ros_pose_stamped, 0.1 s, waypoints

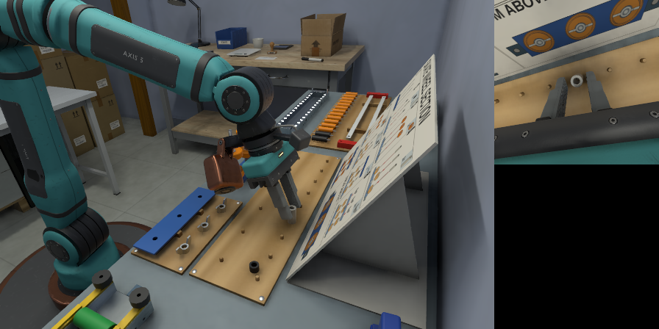R 714 46 31, 37 -4 -93, -10 -99 0, 29. Camera 869 -404 397, -41 77 -49, 90 43 -6
pose: {position: {x: 0.7142, y: 0.0457, z: 0.0307}, orientation: {x: 0.980, y: -0.050, z: 0.191, w: 0.011}}
gripper: {position: 0.0288}

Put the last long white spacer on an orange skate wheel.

pose: {position: {x: 0.7142, y: 0.0456, z: 0.0310}, orientation: {x: 0.981, y: -0.047, z: 0.190, w: 0.009}}
gripper: {position: 0.0078}
